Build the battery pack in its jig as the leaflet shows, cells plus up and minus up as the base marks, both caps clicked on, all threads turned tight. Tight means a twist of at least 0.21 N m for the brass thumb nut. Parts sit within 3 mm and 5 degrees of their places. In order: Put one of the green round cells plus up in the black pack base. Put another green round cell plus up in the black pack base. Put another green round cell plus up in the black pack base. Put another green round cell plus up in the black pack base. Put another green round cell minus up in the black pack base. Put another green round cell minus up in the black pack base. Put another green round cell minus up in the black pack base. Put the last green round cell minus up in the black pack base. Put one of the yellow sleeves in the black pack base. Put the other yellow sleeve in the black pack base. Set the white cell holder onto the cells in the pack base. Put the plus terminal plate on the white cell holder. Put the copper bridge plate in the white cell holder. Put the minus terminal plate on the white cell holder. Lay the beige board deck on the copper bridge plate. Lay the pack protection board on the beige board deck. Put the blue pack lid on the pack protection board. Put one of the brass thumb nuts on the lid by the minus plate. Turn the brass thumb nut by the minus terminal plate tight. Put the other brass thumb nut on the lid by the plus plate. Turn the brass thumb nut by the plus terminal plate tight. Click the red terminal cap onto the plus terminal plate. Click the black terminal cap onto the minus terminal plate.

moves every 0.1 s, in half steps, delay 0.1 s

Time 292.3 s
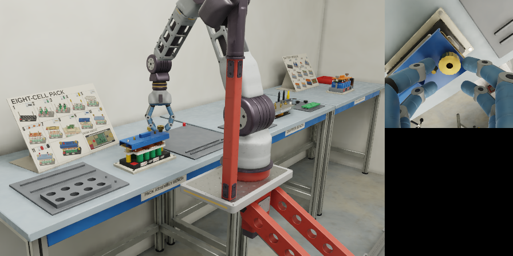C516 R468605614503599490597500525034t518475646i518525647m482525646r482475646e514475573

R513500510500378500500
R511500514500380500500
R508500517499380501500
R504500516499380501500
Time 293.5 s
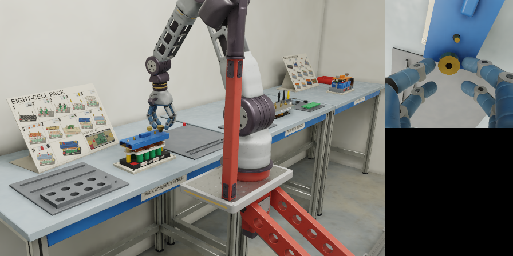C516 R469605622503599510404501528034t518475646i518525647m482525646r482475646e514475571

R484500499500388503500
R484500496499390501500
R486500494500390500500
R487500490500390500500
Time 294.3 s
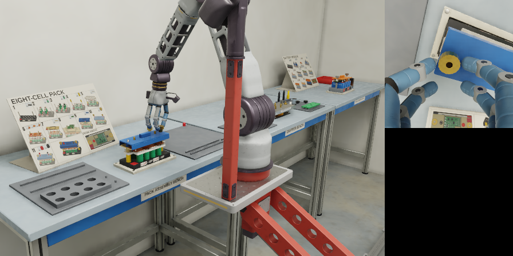C516 R463604620490600502475500403031t518477646i518524647m482523646r482477646e515474571

R500500492500432500500t500504500i500495500m500495500r500505500
R500500500500490500500t500504500i500500499
R500500506500546500500t500505498i500489496m500492497r500508497
R501500513500584500500t500513495i500477491m500481492r500519492
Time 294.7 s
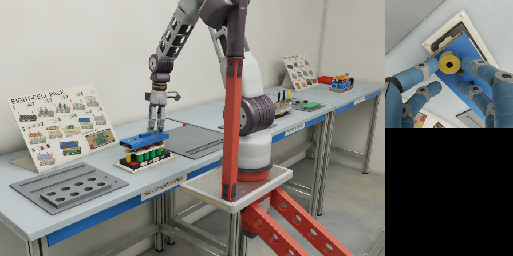C516 R463604618490599498518500402024t518481646i518521647m482517646r482483646e515475572

R503500514501600499500t500515493i500474489m500479490r500521490
R507500516501608499500t500511496i500481493m500490496r500510496
R510500513501610499500t500512495i500480492m500494497r500506497
R511498511500610500500
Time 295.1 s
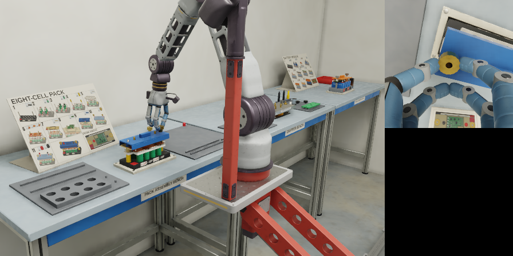C516 R464605621491599504453500412021t518482646i518520646m482506642r482494642e515474571

R514498509500610500500t500513494i500478491m500492496r500508496
R516498507501610499500t500512495i500479492m500493497r500507497
R517500503500610497500i500480492m500494497r500506497
R517500500500614497500
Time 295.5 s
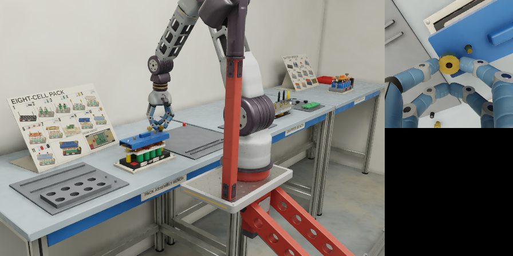C516 R466605623497599510404500471021t518482646i518520646m482506642r482494642e515474570

R517498494500618500500
R516498493501620499500
R514498489501622499500t501511496i500481493m500495498
R510498487501622499500r500505498
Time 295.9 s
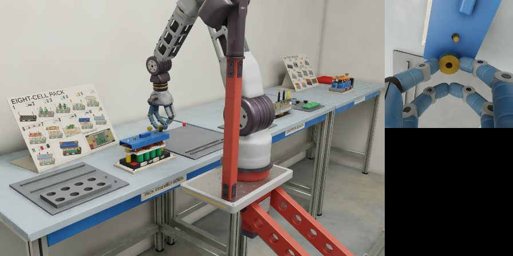C516 R470605622505599509414500551021t518482646i518519646m482506642r482494642e514475571

R507498484500622500500t500513495m500494497r500506497
R503500483500620500500
R499500482500620500500t500513495i500482493
R496498482500622500500
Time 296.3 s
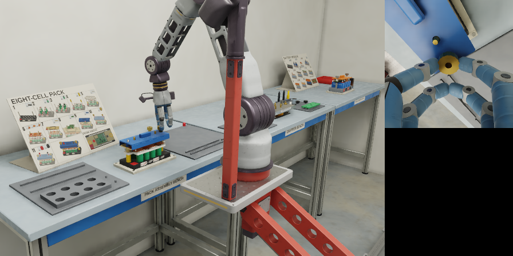C516 R472605619511599501484500599021t518481646i518519646m482506642r482494642e513475572

R492498483500622500500t501512496i500482494m500495498r500505498
R489498486500622500500
R486500489500622500500
R483500491501622499500t500510496i499483494m500497499r500504499
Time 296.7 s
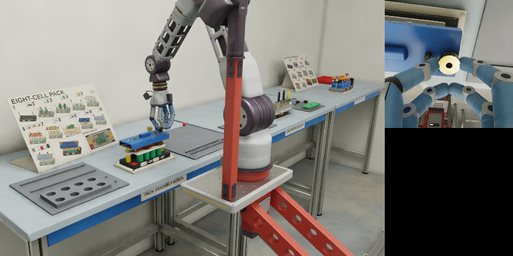C516 R471605615508599493565500576021t518482646i518520647m482506642r482494642e513476572

R482500496501620499500t500509496i500484494m500498499r500502499
R480500500500618500500t500508497i500485495m500499500r500501500
R483500503501614501500t500507497i500486495
R484500504501602501500t500504499i500493498m500499500r500501500
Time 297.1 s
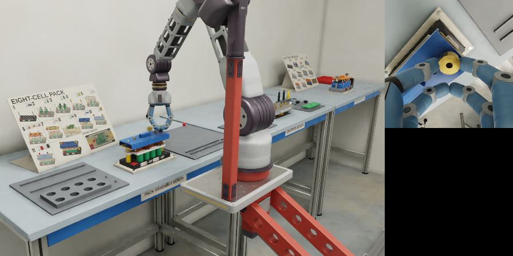C516 R467605613501599489600499500022t518482646i518520647m482507642r482493642e513476573

R487498507500588500500t500501500i500499500m500499500
R490500507500562500500t500499500i500501500m500500499r500500499
R496500504500530500500m500501500r500499500
Rt500499500i500500499
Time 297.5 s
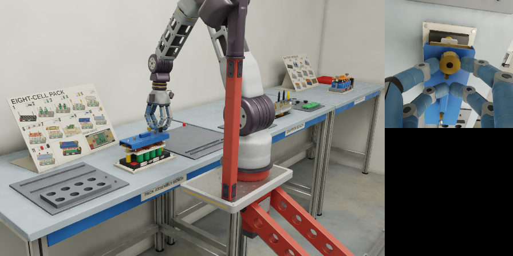C516 R465605615494599491581500442025t518481646i518522647m482507643r482493643e514475573

R500500500t500499500m500502500r500498500
Rt500495500i500504500m500506501r500494501
Rt500494500i500505500m500512502r500487502
Rm500513503r500487503
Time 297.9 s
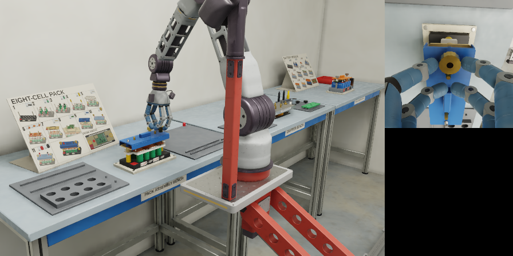C516 R464605615494599491579500439030t518478646i518524647m482511643r482489643e514475573

Rt500499501i500501500m500511503r500489503
R500500500500494500500i500498500m500507502
R503500497501470499500m500504501r500496501
R508500494503442500500
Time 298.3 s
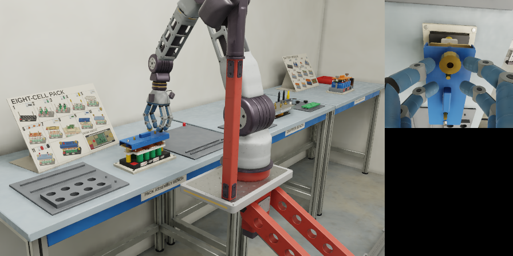C516 R465605615494599491581500442035t518475647i518526647m482523646r482477646e514475573

R513500493501418501500t500500499
R516500496500400500500m500501500
R516500499499388499500
R516500501499382499500
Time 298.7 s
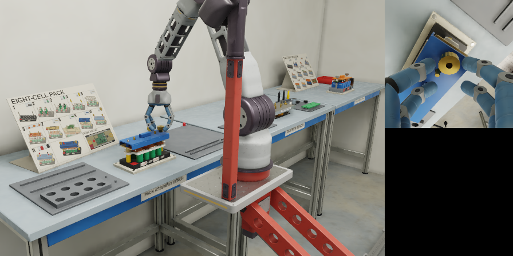C516 R467605614500600490600500500033t518476646i518525647m482524646r482475646e514475572

R517500506500380500500
R516500510500380500500
R514500511500380500500
R508500514499378499500
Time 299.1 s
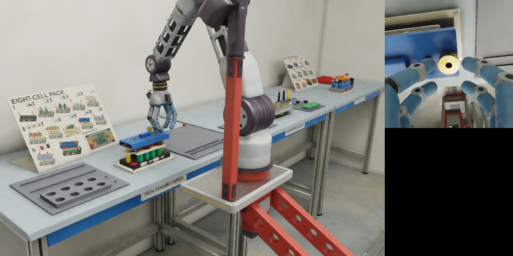C516 R471605615508599494565499576033t518476646i518525647m482525646r482475646e513475572

R507500516499378499500
R503500517499380501500
R500500517499380501500
R494500517500380500500
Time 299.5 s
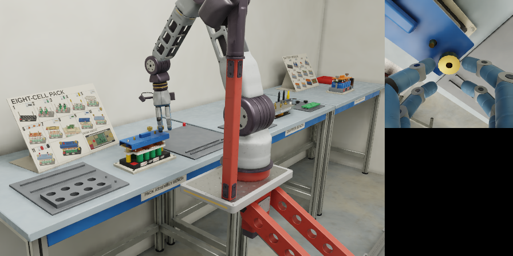C516 R472605619510599502484500599033t518476646i518525647m482525646r482475646e513475571

R490500516500380500500
R490500513500378500500
R487500510500378500500
R484500507500380500500
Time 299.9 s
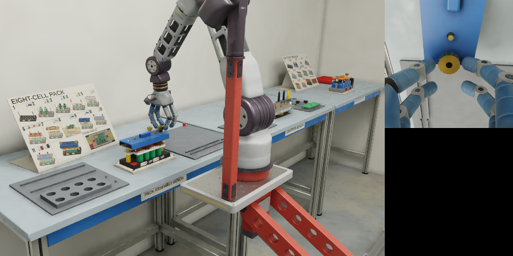C516 R470605622505599509414500551033t518476646i518525647m482525646r482475646e514475571

R483500506500384500500
R484500501500388500500
R484500496500390500500
R484500493500390500500
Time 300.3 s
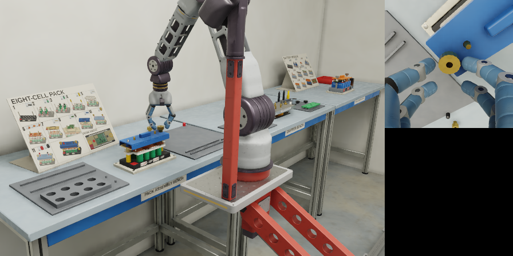C516 R467605623497599510404500471033t518476646i518525647m482525646r482475646e515474570

R486500491500390500500
R490500490500390500500
R493500487500390500500t500502500i500497500m500497500r500503500
R494500486499390499500t500504500i500495500m500495500r500505500
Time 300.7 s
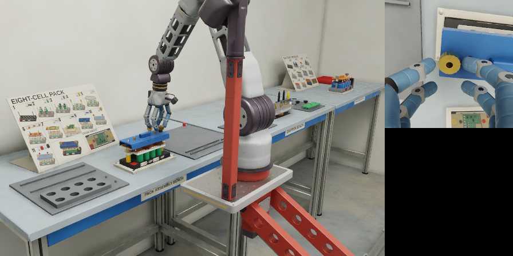C516 R464605621491599506453501412033t518476646i518525647m482525646r482475646e515474571

R496500484499396499500i500495500
R499500487500410500500t500504500i500495500m500495500r500505500
R500500492500448500500t500504500i500500499m500495500r500504500
R500500503500508500500
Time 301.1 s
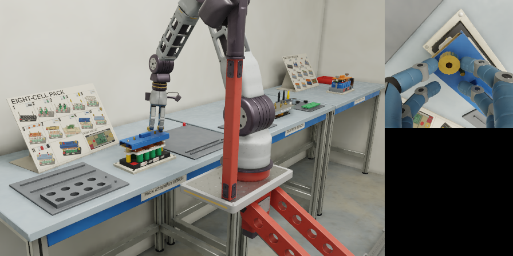C516 R463605617490599499519501402025t518480646i518521647m482519646r482481646e515474571

R499500510500560500500t500508497i500485494m500488495r500512495
R501500513500590500500t500517493i500470487m500476488r500525488
R503500514500604500500t500521490i500464483m500472484r500529484
R507498516501608501500t500519492i500468486m500483491r500518491
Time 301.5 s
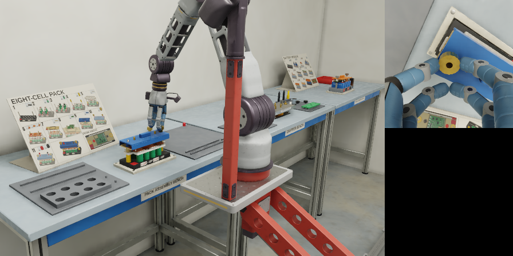C516 R463605619490600503475500403021t518482646i518520646m482506641r482494641e515474571

R510498513501610501500t500518492i500471488m500487494r500513494
R511498511500610500500t500516494i500473490m500489496r500511496
R514500509500610500500t500515494i500475490m500490496r500509496
R517500506501612499500t500514495i500477491m500492497r500508497
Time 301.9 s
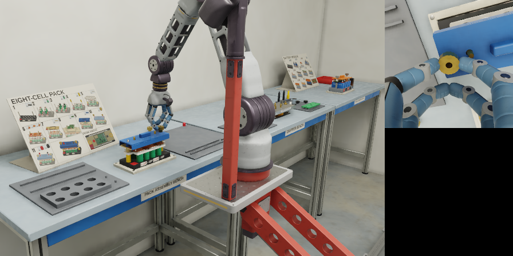C516 R465605622494599509414500449021t518482646i518519647m482506642r482495642e515474570

R517500503501612499500t500512496i500481493m500495498r500505498
R517500500500614500500t500511496i500482494m500497499r500503499
R517500494500618500500t500510496i500484494m500498499r500502499
R517500492500620500500t500508497i500486495m500499500r500501500
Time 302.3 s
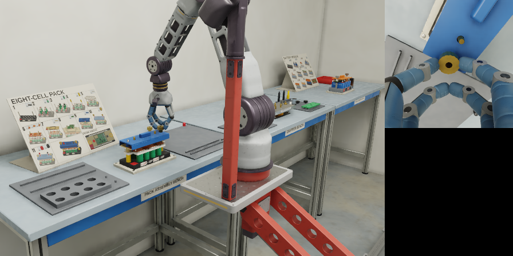C516 R469605622503599510404500528022t518482646i518520647m482506642r482494643e515474570

R514500489500622500500i500487496m500501500r500499500
R511500486500622500500t500507497
R507500484500622500500i500488496m500501500r500499500
R503500483500620500500i500487496r500501500
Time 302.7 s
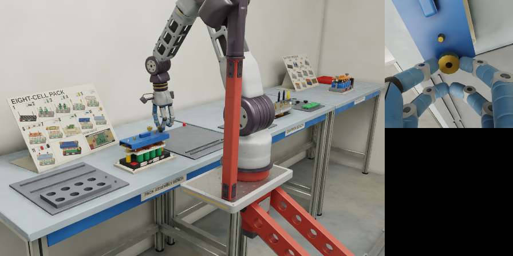C516 R472605620509599505459499591022t518481646i518520647m482508643r482493643e514475571

R500500483500620500500t500510497i500485495m500497499r500503499
R496500482500622500500t500511496i500483494m500495498r500505498
R492500483500622500500
R489500486500620500500m500497499r500503499
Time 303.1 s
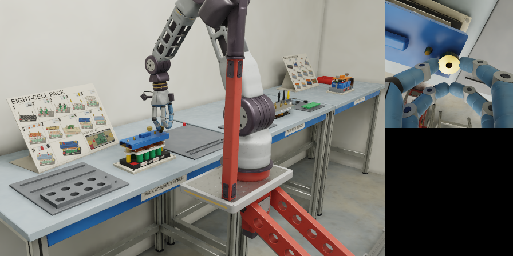C516 R472605616509599496543499590022t518482646i518520647m482507643r482494643e513475572

R486500489500620500500t501509497i500485495m500498500r500502500
R484500493500622500500m500499500r500501500
R482500496500622500500t500508498i500486496
R483500500500616500500t500507498i500487496m500501500r500500499
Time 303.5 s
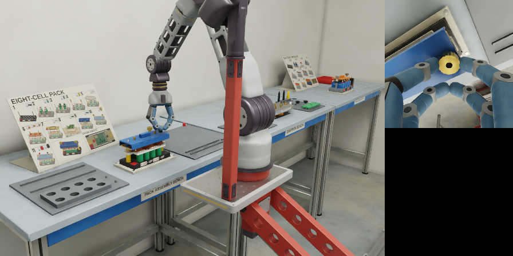C516 R469605614503599490597500525022t519482646i518520647m482507643r482493643e513475572

R483500503500610500500t500506498i500489497r500499500
R486500506501598501500t500502499i500495499m500500499r500499500
R489500506501582501500t501500500i500499500m500499500r500500501
R493500504500552500500t500499500i500500499m500500501
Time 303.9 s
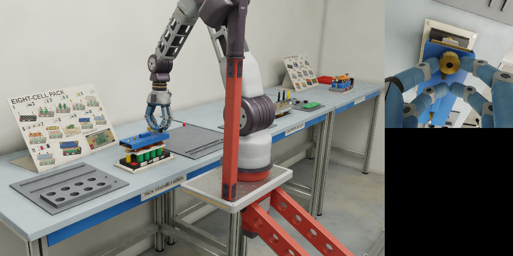C516 R465605614495600491588500452024t518481647i518521648m482508643r482492643e514475572

Ri500500499m500501500r500499500
Rt500499500i500500499m500502500
Rt500497500i500501500m500503500r500497500
Rt500494500i500505500m500509501r500491501
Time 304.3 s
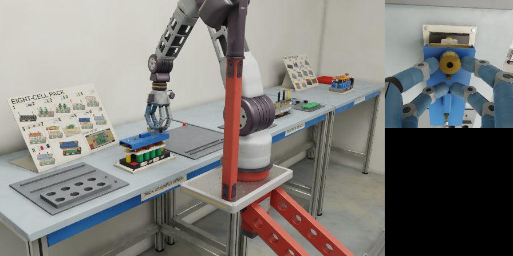C516 R464605615494599492579500439027t519480647i518523647m482509643r482492643e514475572

Rm500513502r500487502
Rm500512502r500487502
Rt500499500i500500499m500509502r500491502
Ri500498500
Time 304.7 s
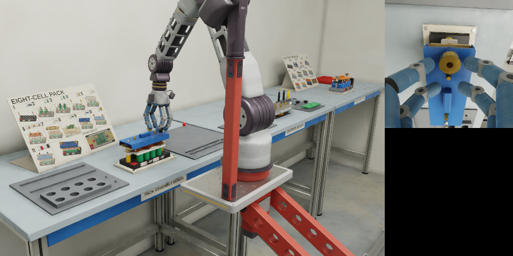C516 R464605615494599492579500439037t519474647i518527647m482521645r482479645e514475572

Rt500501500i500498500m500503501r500497501
hold
hold
R504502496500472500500
R507502493500440500500
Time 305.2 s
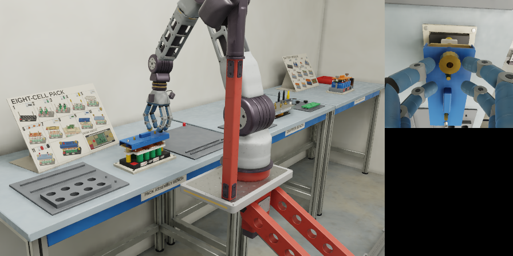C516 R465605615494599492580500440034t519475647i518525647m482524646r482476647e514475572

R511502494500412500500
R514500497500396500500
R517500497499386501500
R518500501499380501500
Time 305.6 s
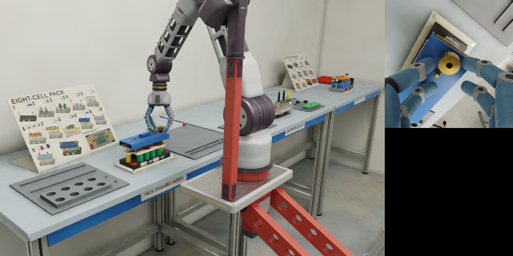C516 R467605613500600490600500501034t519475647i518525647m482525646r482475647e514475573

R517500506500376500500
R514500511500376500500
R513500513500378500500
R513500513499378499500t499499500
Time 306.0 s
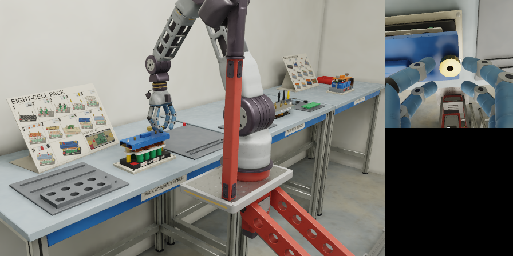C516 R471605615507600494563500578033t519476647i518525647m482525646r482475647e513475572

R507500516500376500500
R501500518500376500500
R499500518500376500500
R494500517500376500500
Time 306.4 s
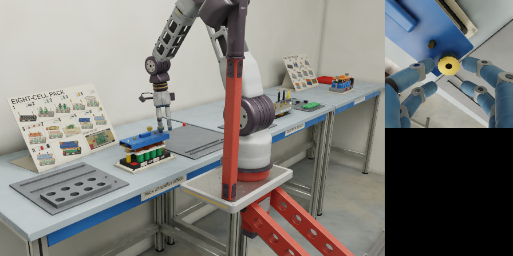C516 R472605619510599502479500598034t518475647i518525647m482525646r482475647e513475572

R491500514500376500500
R487500513500378500500
R484500510500380500500
R484500507500382500500
